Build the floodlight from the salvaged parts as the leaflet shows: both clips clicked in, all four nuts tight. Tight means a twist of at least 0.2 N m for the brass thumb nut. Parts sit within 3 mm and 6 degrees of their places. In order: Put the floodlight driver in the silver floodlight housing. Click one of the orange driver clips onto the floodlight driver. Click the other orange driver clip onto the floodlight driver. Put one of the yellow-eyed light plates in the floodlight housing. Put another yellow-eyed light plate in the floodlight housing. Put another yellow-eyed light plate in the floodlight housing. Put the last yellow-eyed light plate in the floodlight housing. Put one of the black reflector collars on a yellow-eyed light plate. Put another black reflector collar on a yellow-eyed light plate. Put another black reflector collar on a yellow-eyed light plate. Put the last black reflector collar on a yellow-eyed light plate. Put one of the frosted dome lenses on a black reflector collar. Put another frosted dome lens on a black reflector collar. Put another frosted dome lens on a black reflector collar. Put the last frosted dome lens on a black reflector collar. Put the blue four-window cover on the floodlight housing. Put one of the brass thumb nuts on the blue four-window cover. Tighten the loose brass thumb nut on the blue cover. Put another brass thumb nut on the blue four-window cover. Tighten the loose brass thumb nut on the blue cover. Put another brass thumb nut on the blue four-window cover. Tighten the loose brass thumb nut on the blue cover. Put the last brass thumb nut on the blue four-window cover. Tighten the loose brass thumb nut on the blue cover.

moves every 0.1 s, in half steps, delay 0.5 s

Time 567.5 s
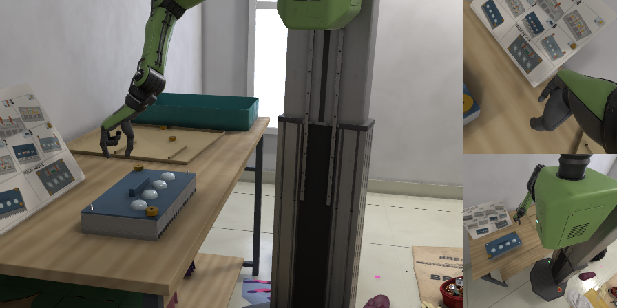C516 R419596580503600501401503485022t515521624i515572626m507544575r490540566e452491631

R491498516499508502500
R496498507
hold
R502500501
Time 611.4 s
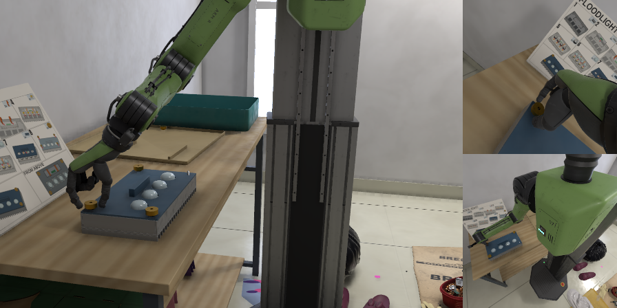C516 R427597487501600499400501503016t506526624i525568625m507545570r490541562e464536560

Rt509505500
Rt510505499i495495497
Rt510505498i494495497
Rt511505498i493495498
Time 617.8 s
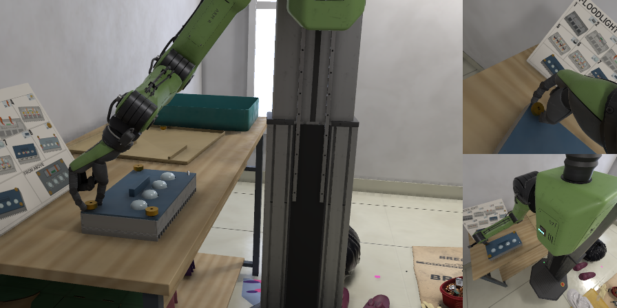C516 R427597488501600499400501503002t501535624i529559625m507545570r490541562e464536560

Rt510509497
Rt508510497i497491497
Rt504499500i498502500
Rt502497500i498505500
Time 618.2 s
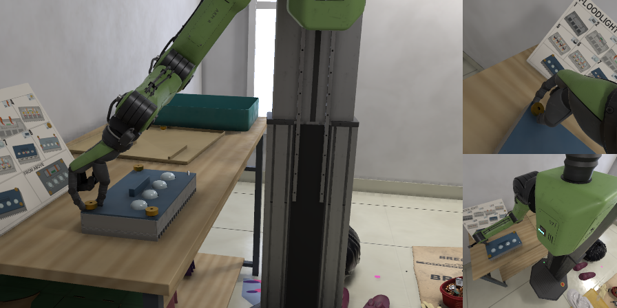C516 R427597488501600499400501503009t507530624i523563625m507545570r490541562e464536560

Rt501496500i499506500
Rt497497500i503504500
Rt489500500i510500500
Rt484505500i515495500
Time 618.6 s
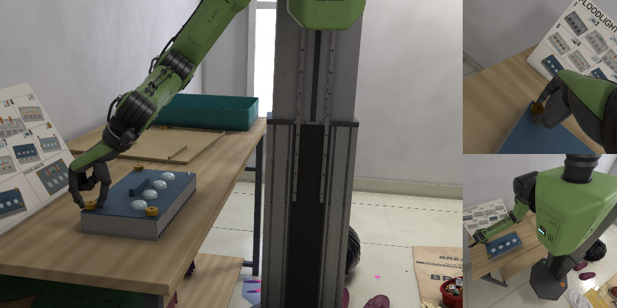C516 R427597488501600499400501503012t515528624i515564625m507545570r490541562e464536560

Rt485508500i514492500
Rt493509499i507492499
Rt502510499i499491499
Rt507511499i494490498
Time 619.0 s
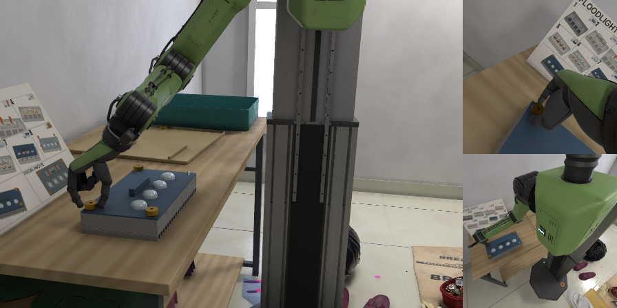C516 R427597487501600499400501503019t514524624i517570625m507545570r490541562e464535560

Rt509507500
hold
Rt509505499i495494498
Rt509505498i494495497
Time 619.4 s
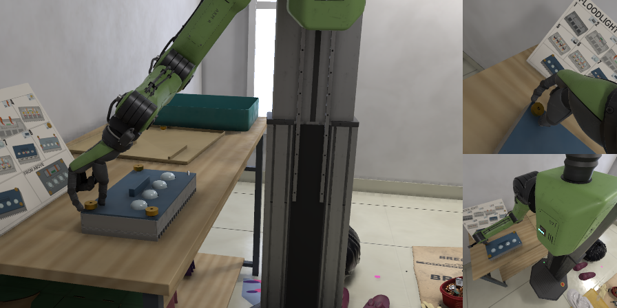C516 R427597488501600499400501503006t499532624i532562625m507545570r490541562e464536560

Rt510505498i493495497
Rt511506498i493494497
Rt512507498i494494498
Rt511508497i494493497
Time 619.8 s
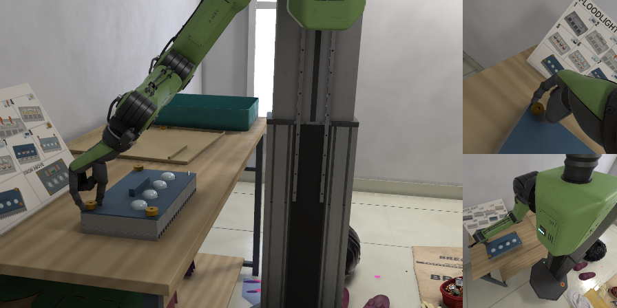C516 R427597488501600499400501503002t502535624i529559625m507545570r490541562e464536560

Rt510510497i496492498
Rt505500499i497501500
R501500498t503498499i499504500
Rt502496500i499505500
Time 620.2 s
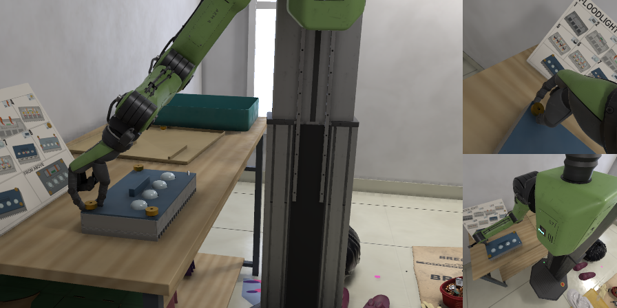C516 R427597488501600499400501503009t508530624i521563625m507545570r490541562e464536560

Rt499497500i500504500
Rt492499500i507502500
Rt485503500i513497500
Rt484507500i516493500
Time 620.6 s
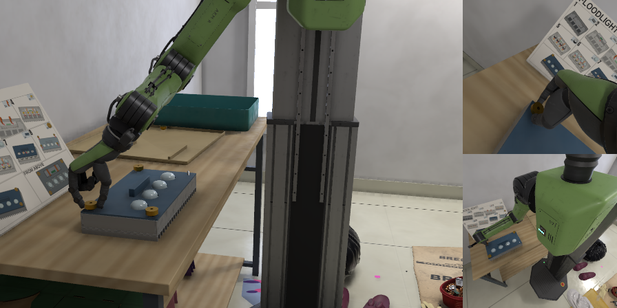C516 R427597488501600499400501503013t515527624i515566625m507545570r490541562e464536560

Rt489508500i510492500
Rt498509500i502491499
Rt505510499i495490498
Rt509510499i494490497
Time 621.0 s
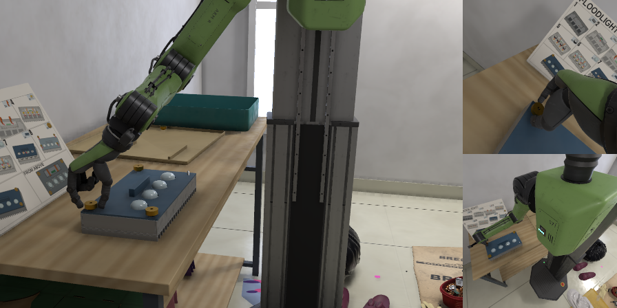C516 R427597487501600499400501503018t511524624i519570625m507545570r490541562e464536560

Rt509506500i496494499
Rt509505500i496495498
Rt509504499i494495498
Rt510505498i493495497
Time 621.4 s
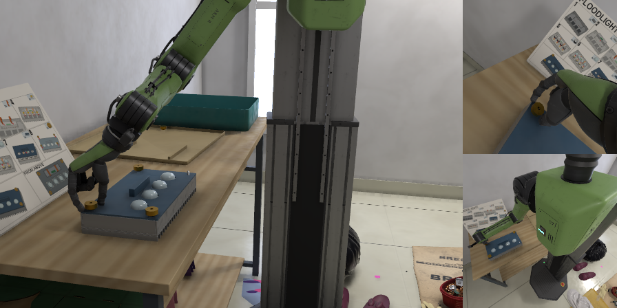C516 R427597487501600499400501503004t499534624i531560625m507545570r490541562e464536560

Rt511505498i493494497
Rt511507497i493494497
Rt511508497i494493497
Rt510509497i495492498
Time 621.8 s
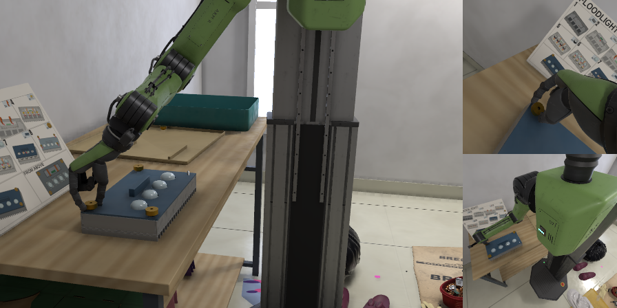C516 R427597488501600499400501503003t502534624i528560625m507545570r490541562e464536560

Rt508510497
Rt504499500i499502500
Rt502496500i499505500
Rt501496500
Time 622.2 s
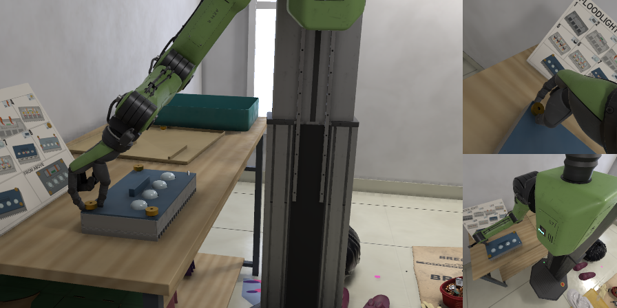C516 R427597488501600499400501503010t509529624i520564625m507545570r490541562e464536560

Rt495498500i504503500
Rt487501500i511499500
Rt483506500i515495500
Rt486508500i513493500
